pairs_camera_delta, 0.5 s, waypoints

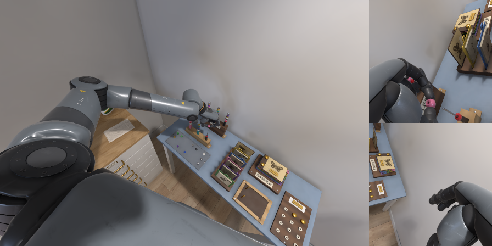R 708 230 73, 1 80 60, 13 -59 80, 96, tips 17 -13 122, 29 106 123, 6 107 125, -18 107 121. L 134 17 708, 0 59 80, -99 10 -7, 2, tips 17 -32 107, 25 -58 109, 6 -44 66, -13 -41 59. Base. Head 22 53. Camera 1559, 0 -60 -80

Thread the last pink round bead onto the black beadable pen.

R: position x=+0 y=+0 z=+0 rotation rx=+0.3 ry=+0.0 rz=+0.0 thumb thumb_x=+0 thumb_y=+0 thumb_z=+0 index index_x=+0 index_y=+0 index_z=+0 middle middle_x=+0 middle_y=+0 middle_z=+0 ring ring_x=+0 ring_y=+0 ring_z=+0 | L: position x=-1 y=+17 z=+14 grip=-2 thumb thumb_x=+2 thumb_y=-4 thumb_z=-1 index index_x=+0 index_y=+3 index_z=-1 middle middle_x=+0 middle_y=+0 middle_z=+0 ring ring_x=+0 ring_y=+0 ring_z=+0 | base forward=+0 left=+0 turn_left=+0.0 | head pan=-0.1 tilt=+0.0
